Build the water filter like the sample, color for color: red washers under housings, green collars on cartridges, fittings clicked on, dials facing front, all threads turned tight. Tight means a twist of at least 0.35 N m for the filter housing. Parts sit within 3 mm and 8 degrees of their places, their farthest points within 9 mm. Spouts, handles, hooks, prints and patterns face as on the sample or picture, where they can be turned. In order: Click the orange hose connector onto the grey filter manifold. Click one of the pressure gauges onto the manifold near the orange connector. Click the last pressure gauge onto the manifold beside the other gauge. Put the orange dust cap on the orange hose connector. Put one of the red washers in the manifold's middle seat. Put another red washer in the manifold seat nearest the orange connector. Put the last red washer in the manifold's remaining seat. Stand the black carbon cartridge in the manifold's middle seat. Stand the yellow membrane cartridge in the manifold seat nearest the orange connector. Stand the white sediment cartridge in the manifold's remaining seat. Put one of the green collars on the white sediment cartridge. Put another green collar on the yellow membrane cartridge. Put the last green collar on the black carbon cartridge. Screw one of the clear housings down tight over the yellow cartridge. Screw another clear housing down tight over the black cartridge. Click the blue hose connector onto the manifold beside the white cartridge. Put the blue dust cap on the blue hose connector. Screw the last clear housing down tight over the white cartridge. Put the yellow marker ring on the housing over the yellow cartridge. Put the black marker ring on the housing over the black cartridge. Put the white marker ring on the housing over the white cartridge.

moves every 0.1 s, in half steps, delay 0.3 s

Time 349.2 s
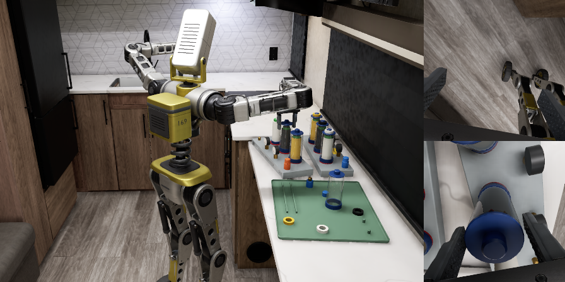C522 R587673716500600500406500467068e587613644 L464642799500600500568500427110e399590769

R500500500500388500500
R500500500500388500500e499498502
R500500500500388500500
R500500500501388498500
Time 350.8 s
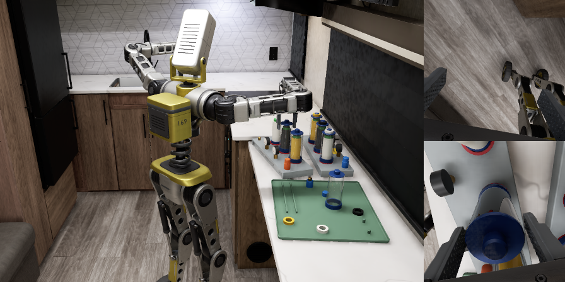C522 R587673717500600500591500542068e587617644 L464642799500600500568500427110e399590769

R500500500500388500500
R500500500500386500500
R500500500500386500500
R500500500500388500500
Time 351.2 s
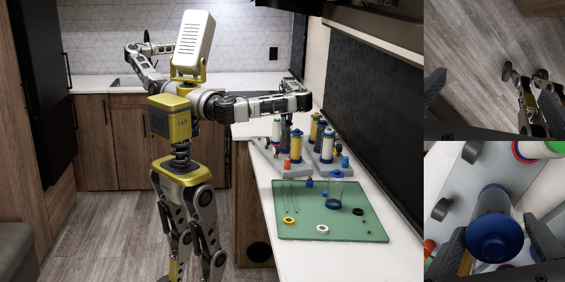C522 R587673717500600500530500595068e587617644 L464642799500600500568500427110e399590769

R500500500500388500500
R500500500500388500500
R501500498500388500500e500496500
R500500500500388500500
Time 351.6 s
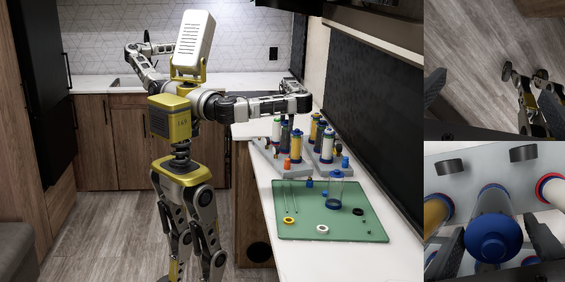C522 R587673717500600500450500586068e587618644 L464642799500600500568500427110e399590769

R500500500500394500500
R500500500500434500500
R500500500500476500500
hold
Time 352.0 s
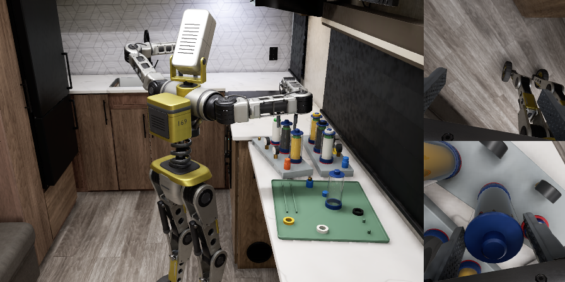C522 R587673716500600500403500523068e587618644 L464642799500600500568500427110e399590769

hold
R500502500500508500488
R500502500500520500500
R500500500500556500500
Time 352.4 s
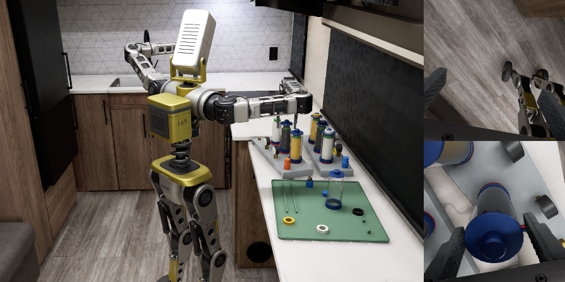C522 R587673716500600500401500512068e587619644 L464642799500600500568500427110e399590769

R498500499500592500500
R498500499500608500500
R498500499500612500500e499492502
R498500499500612500500
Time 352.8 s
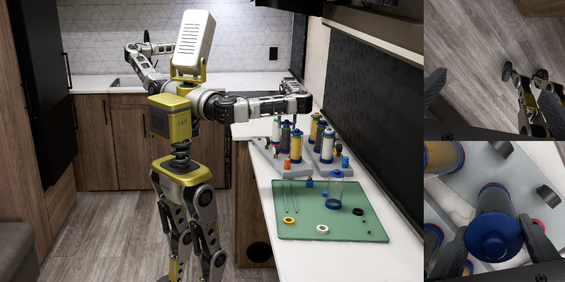C522 R587673716500600500413500549058e587619644 L464642799500600500568500427110e399590769

R498500499500612500500
R498500499500612500500
R498500499500614500500
R498500499500614500500
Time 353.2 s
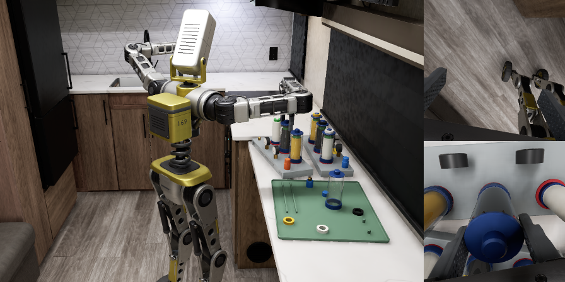C522 R587673716500600500477500597058e587618644 L464642799500600500568500427110e399590769

R498500501500612500500
R498500501500612500500e499490504
R498500501500612500500
R498500501502612501500
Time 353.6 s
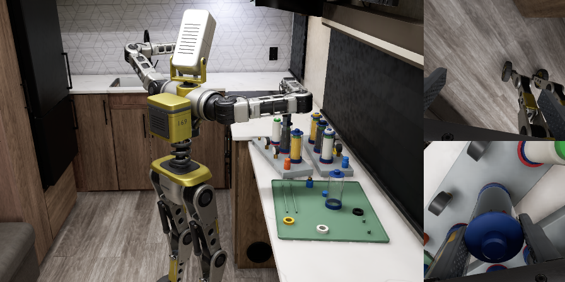C522 R587673716500600500557500582058e587618644 L464642799500600500568500427110e399590769

R498500501502612501500
R499500502500612500500
R499500502500612500500
R499500502500614500500
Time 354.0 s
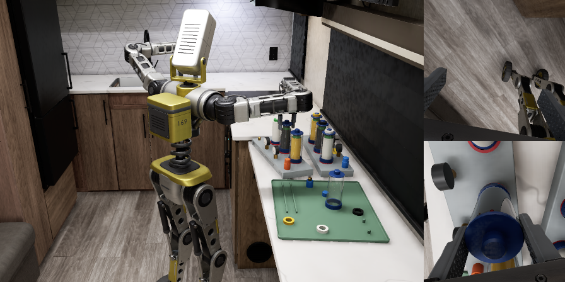C522 R587673716500600500599500513058e587617644 L464642799500600500568500427110e399590769

R499500502500614500500e499494502
R499500502500612500500
R499500502500612500500
R499500502500612500500
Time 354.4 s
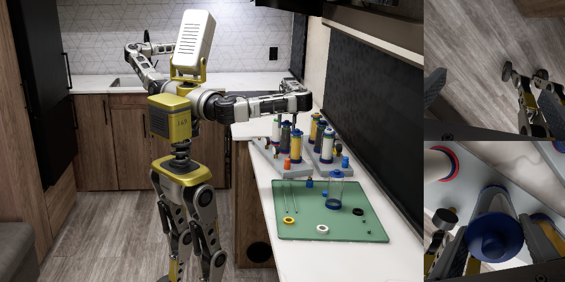C522 R587673716500600500576500435058e587616645 L464642799500600500568500427110e399590769

R500500500500612500500e499490498
R500500500500614500500
R500500500500614500500
R500500500500612500500
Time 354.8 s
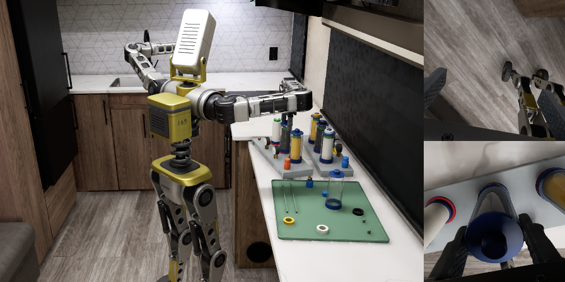C522 R587673716500600500504500400058e587615644 L464642799500600500569500427110e399590769

R500500500500612500500
R500500500500612500500
R500500500500606500500
R500500500500566500500
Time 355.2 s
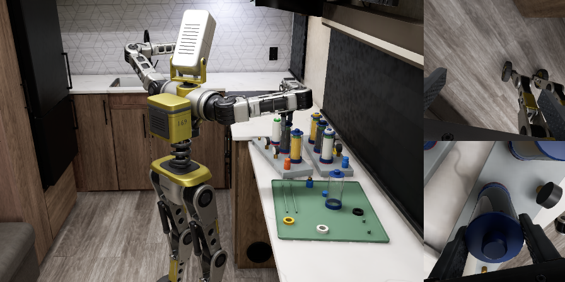C522 R587674716500600500429500430058e587614644 L464642799500600500569500427110e399590769

R500500500500524500500
hold
hold
R500500500500494500511
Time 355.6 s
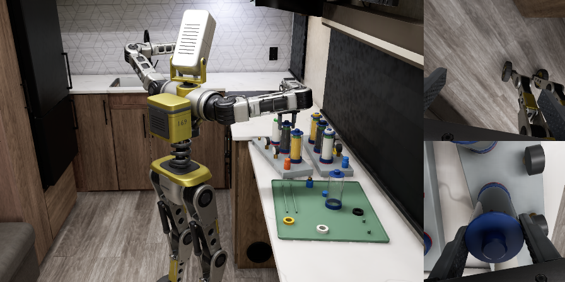C522 R587674716500600500404500473058e587614644 L464642799500600500568500427110e399590769

R500500500500480500500
R500500500500446500500
R500500500500412500500e500498500
R500500500500394500500
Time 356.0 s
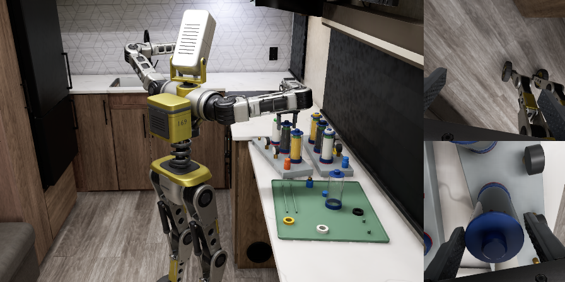C522 R587674716500600500406500467069e587614644 L464642799500600500568500427110e399590769

R500500500501390498500
R500502500501390498500
R500500500500392500500
R500500500500392500500
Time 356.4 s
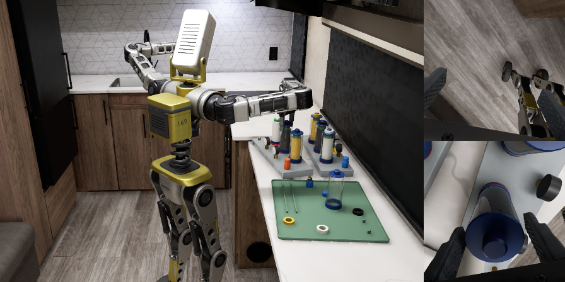C522 R587674716500600500451500413069e587615644 L464642799500600500568500427110e399590769

R500500500500392500500
R500500500500390500500e500500500
R500500500500390500500
R500498500500392500500
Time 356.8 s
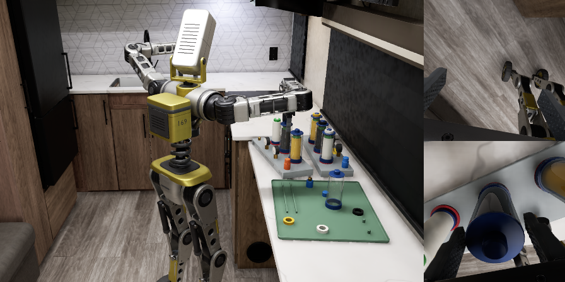C522 R587674716500600500528500404069e587616644 L464642799500600500568500427110e399590769

R500500500500392500500
R500500500500390500500
R500500500500390500500
R500500500500392500500e500500500
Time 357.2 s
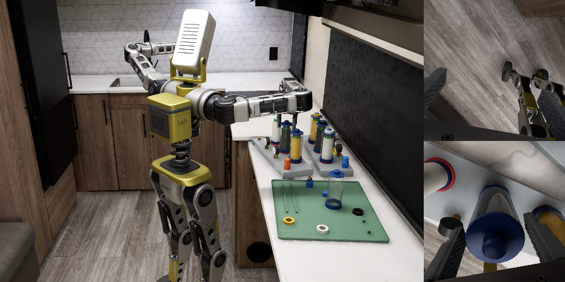C522 R587674716500600500589500454069e587617644 L464642799500600500568500427110e399590769

R500500500500392500500
R500500500500392500500
R500500500500390500500
R500500500500390500500
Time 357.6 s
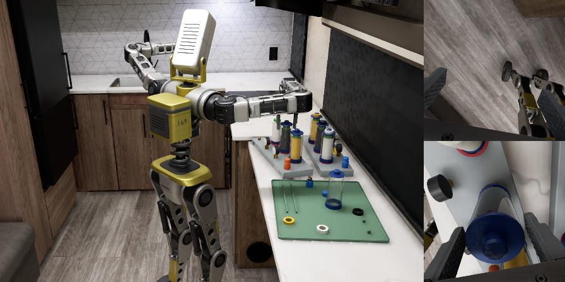C522 R587674716500600500595500532069e587617645 L464642799500600500568500427110e399590769

R500500500500392500500e500500500
R500500500500392500500
R500500500500392500500
R500500500500390500500
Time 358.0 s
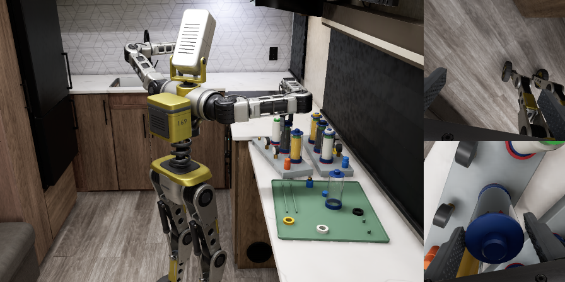C522 R587674716500600500542500591069e587618645 L464642799500600500568500427110e399590769

R500500500500390500500
R500500500500392500500e500498500
R501500498500400500500
R500500500500436500500
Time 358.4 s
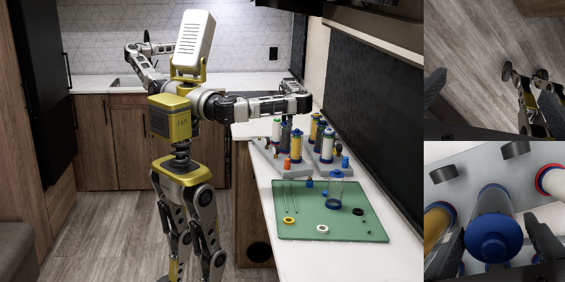C522 R587674717500600500463500593069e587619644 L464642799500600500568500427110e399590769

R500500500500476500500
hold
hold
R500500500500506500487
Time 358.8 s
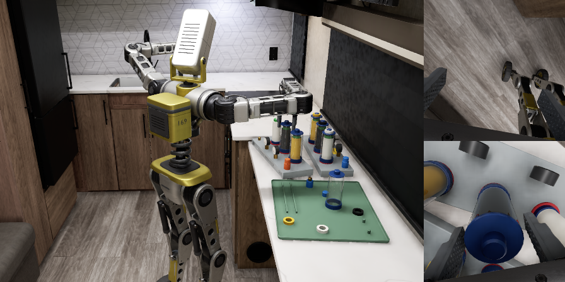C522 R587674716500600500424500565069e587619644 L464642799500600500568500427110e399590769

R500500500500520500500
R500500500500556500500
R500500500500590500500
R500500500500606500497
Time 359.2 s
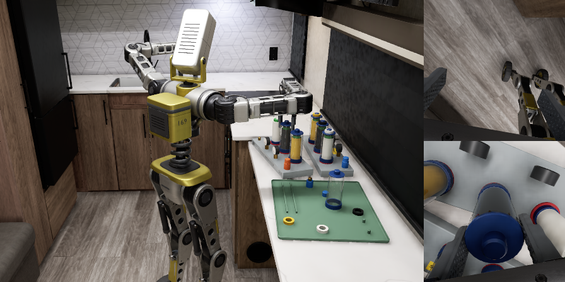C522 R587674716500600500429500570058e587619644 L464642799500600500568500427110e399590769

R500500500500610500500e499494502
R500500500500610500500
R500500500500610500500
R500500500500610500500
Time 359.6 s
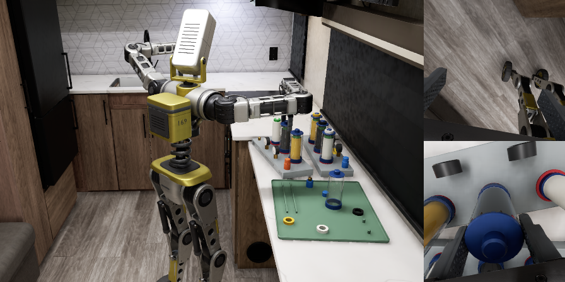C522 R587674716500600500493500600059e587618644 L464642799500600500568500427110e399590769

R500500500500610500500
R500500500500610500500e499494502
R500500500500612500500
R500500500500612500500
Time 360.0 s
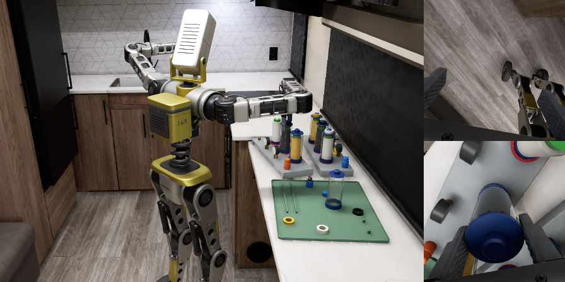C522 R587674716500600500568500574059e587618644 L464642799500600500569500427110e399590769

R500500500500610500500
R498500499500610500500e499494502
R498500499500610500500
R498500499500610500500
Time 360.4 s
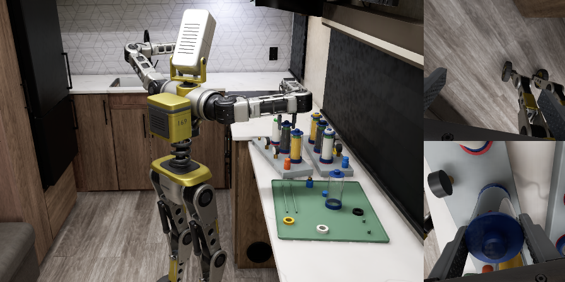C522 R587674716500600500600500501059e587617645 L464642799500600500568500427110e399590769

R498500499500610500500
R500500500500610500500
R498500499500610500500e499494502
R500500500500500500500
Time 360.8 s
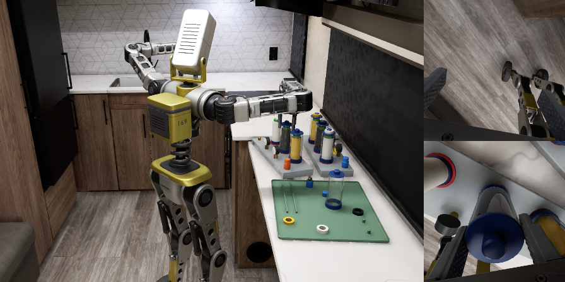C522 R587674716500600500569500428059e587617645 L464642799500600500568500427110e399590769

hold
hold
hold
hold
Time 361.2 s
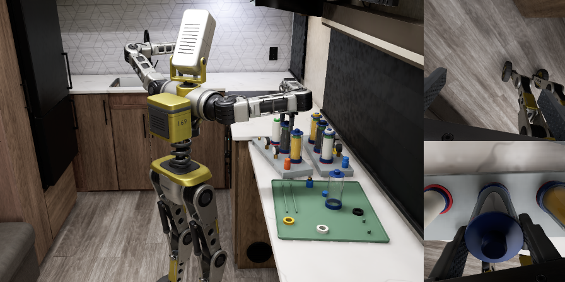C522 R587674716499600499553500415058e587616645 L464642799500600500568500427110e399590769

R500500500500504500500
R500500500500526500500
R500500500500546500500
R500500500500536500500
R500500500500516500500
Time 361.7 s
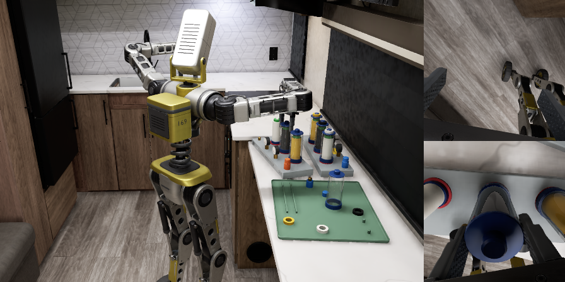C522 R587674716499600499551500414058e587616645 L464642799500600500569500427110e399590769

hold
hold
R500500500500506500490
hold
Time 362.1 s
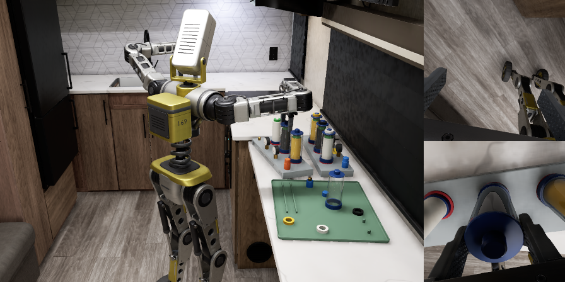C522 R587674716499600500534500406059e587616644 L464642799500600500568500427110e399590769

R500500500500508500500
hold
R500500500500508500500
hold
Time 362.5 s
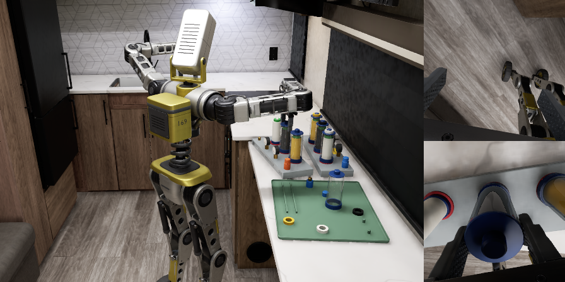C522 R587674716499600500533500406058e587616644 L464642799500600500568500427110e399590769

hold
R500500500500508500514
hold
hold
hold
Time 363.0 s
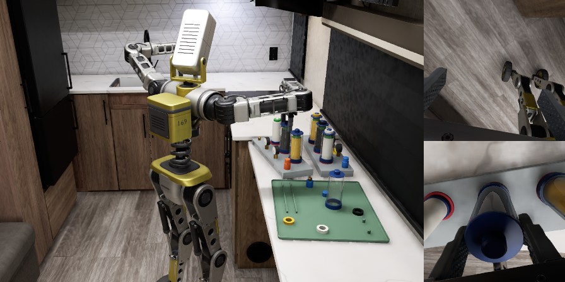C522 R587674716499600500531500405067e587616644 L464642799500600500568500427110e399590769

R502490501
R500476500
R499456496501498498500
R499438489500496500500
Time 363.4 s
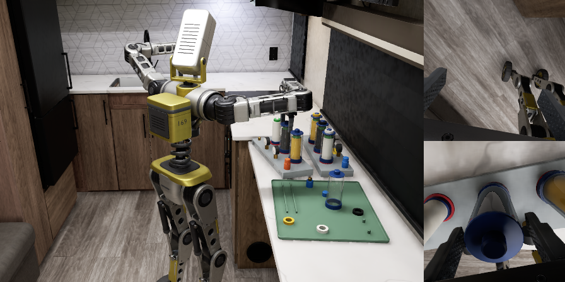C522 R587673716499600500529500404072e587616644 L464642799500600500568500427110e399590769

R497440468500490500500
R495460440500482500500
R493482417500476500500
R492494402500472500500
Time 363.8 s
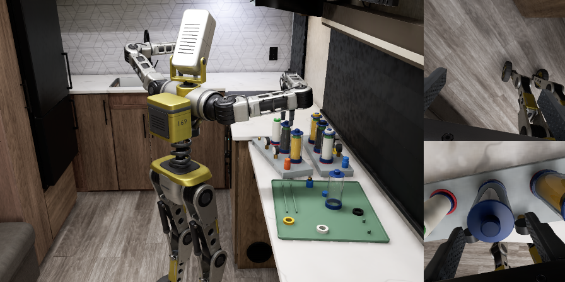C522 R586662713500600500533500405072e587612641 L464642799500600500569500427110e399590769

R493506396500470500500
R495520398498470499500
R499538404498472501500
R504554409499474502500
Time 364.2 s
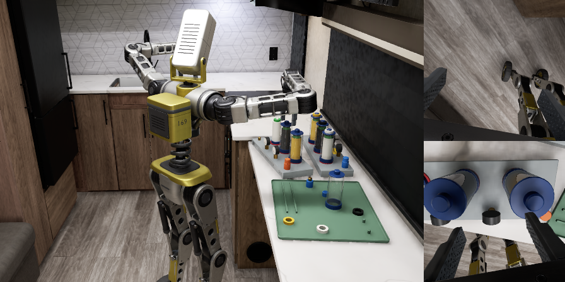C522 R585660693500600501551500414072e587613621 L464642799500600500568500427110e399590769

R511564414500476500500
R518566418500476500500
R525566422500476500500
R534566422500476500500
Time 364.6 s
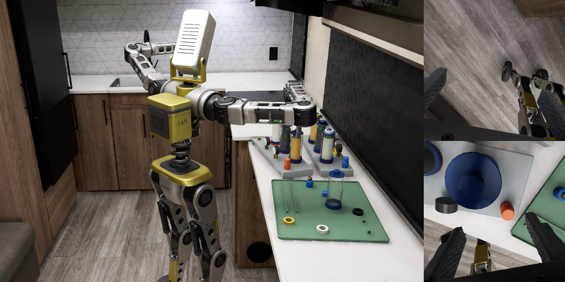C522 R586671673500600500567500425072e581619601 L464642799500600500568500427110e399590769

R539566424500476500500
R543566427500476500500
R541560433500476500500
R536552442499480498500
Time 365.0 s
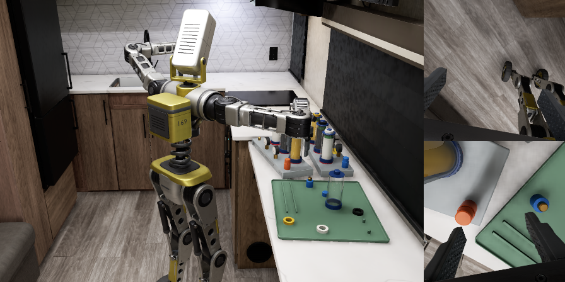C522 R593685657499600500579501439072e573623588 L464642799500600500568500427110e399590769

R530540457499484498500
R519528472500490500500
R511514484500494500500
hold
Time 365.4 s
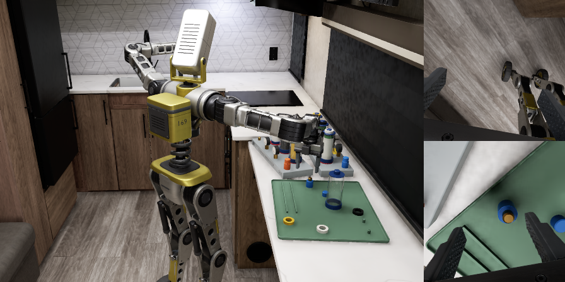C522 R600696644500600500587500451072e568624582 L464642799500600500568500427110e399590769

hold
hold
R502514501500502500467
R504530501
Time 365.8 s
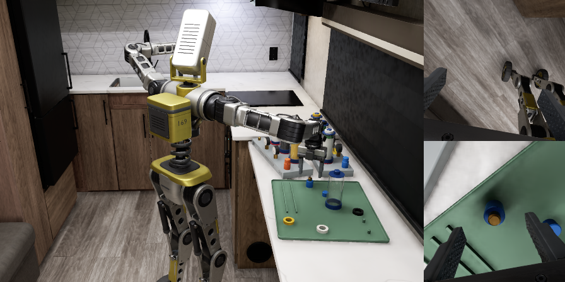C522 R602698642500600500589500454072e567624582 L464642799500600500568500427110e399590769

R504546501500502500500
R500554500
R500544500
R500528500
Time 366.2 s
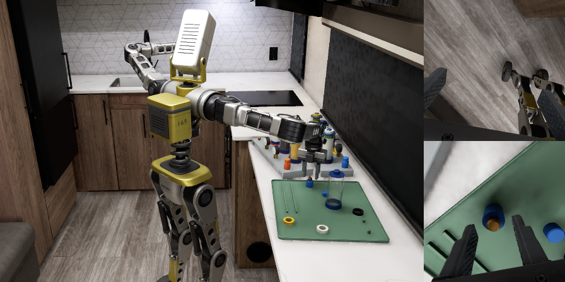C522 R602704642500600500588500453039e569625583 L464642799500600500568500427110e399590769

R500514500
hold
hold
hold
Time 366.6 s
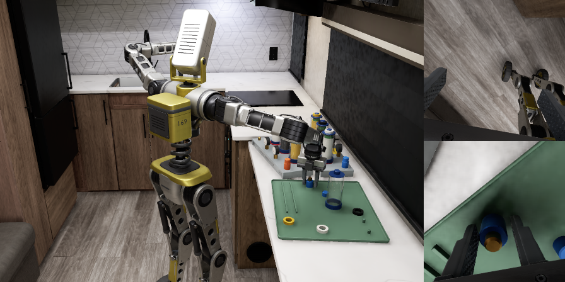C522 R602711642500600500588500452039e570626585 L464642799500600500568500427110e399590769

R500500500500500500480
hold
hold
hold
R499490502
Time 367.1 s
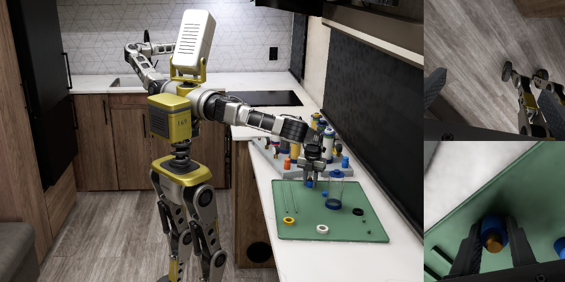C522 R602711642500600500588500452028e570626585 L464642799500600500568500427110e399590769

R497476503
R486454511
R470432524500498500500
R454422536500496500500
R439424544500496500500
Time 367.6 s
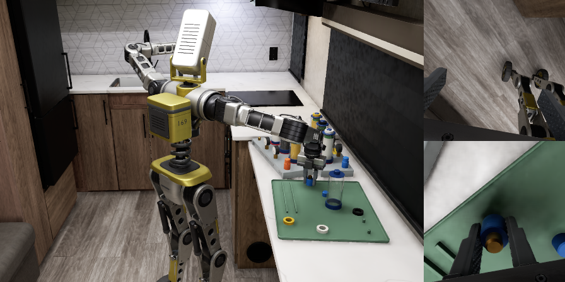C522 R601706643500600500588500452028e569625584 L464642799500600500568500427110e399590769

R428436552500496500500
R423450556499494502500
R420464560499494502500e531492536 Le498500499
R414476564499494502500
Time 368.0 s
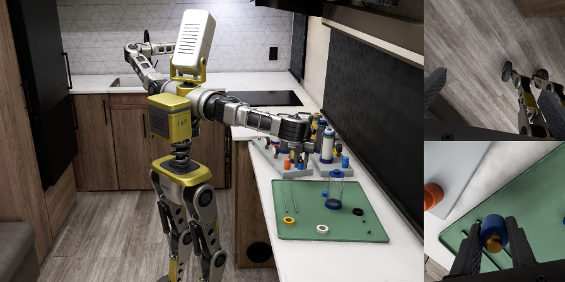C522 R589690652501600500589499455028e569624584 L464642799500600500569500427110e399590769

R417482569500496500500
R421488575499496502500
R433488584501494502500
R445486592502494501500e544490619
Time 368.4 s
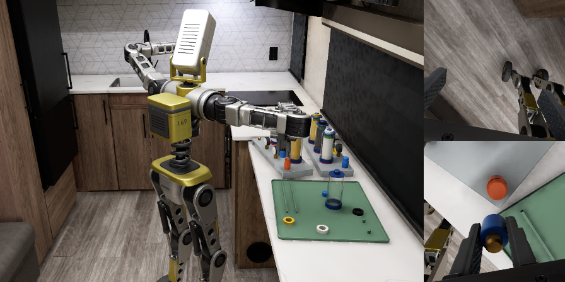C522 R571684666501600500591499459028e577622595 L464642799500600500568500427110e399590769

R462486599502494501500e533484620
R479488606502494501500
R493486608500494500500
R499484610500496500500
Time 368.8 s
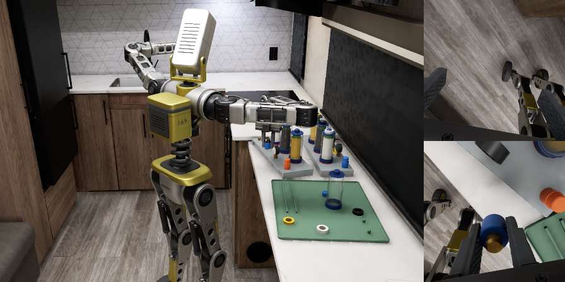C522 R559681685500600500593500463028e587620619 L464642799500600500568500427110e399590769

R503486609502496501500
R507486609502494501500
R507488609502494501500
R507488609501494498500
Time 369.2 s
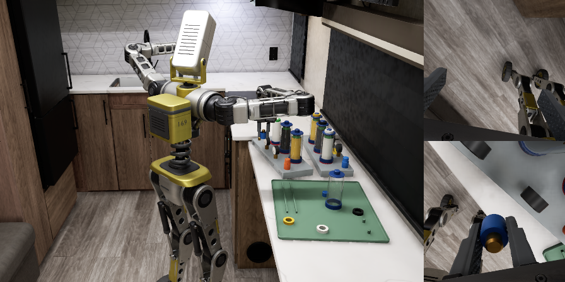C522 R558678709500600500594500466028e587618643 L464642799500600500568500427110e399591769

R505494608501494498500
R506504606502494499500
R504528597502494499500
R503556582
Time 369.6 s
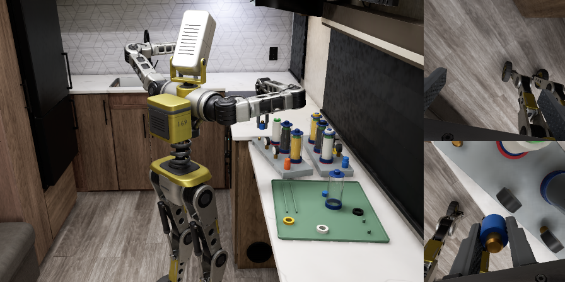C522 R559676732500600499595500470028e581618664 L464642799500600500568500427110e399591769

R502576563502496501500
R503578547
R503564532
R501544517501498498500
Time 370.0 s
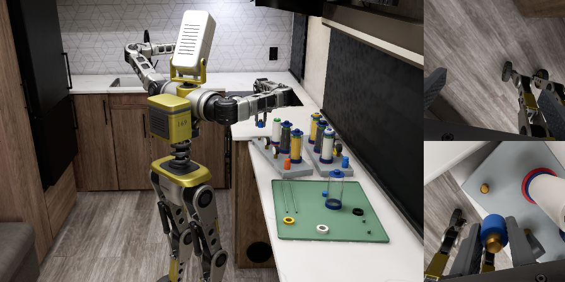C522 R559686750499600500596501473028e572624680 L464642799500600500568500427110e399591769

R502524509
hold
R502502501
hold
